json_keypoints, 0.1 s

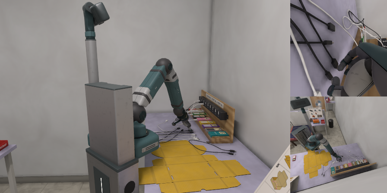R 646 46 26, 38 -41 -83, 74 68 0, 9, tips 18 30 107, 18 63 108, 6 44 74. Base. Camera -574 -739 580, 68 71 -20, 72 -70 -3
{"arm": {"points": [601.1, 95.8, 125.9, 635.6, 36.7, 26.4, 656.7, 56.1, 26.3], "thumb": [17.6, 29.9, 106.8], "index": [18.0, 63.3, 108.0], "middle": [6.5, 43.8, 73.9]}, "base": [0.0, 0.0, 0.000]}

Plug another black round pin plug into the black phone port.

{"arm": {"points": [593.8, 101.8, 104.3, 628.7, 42.8, 4.8, 649.5, 62.3, 4.6], "thumb": [17.7, 29.8, 106.8], "index": [18.0, 63.5, 108.1], "middle": [6.4, 43.8, 73.8]}}
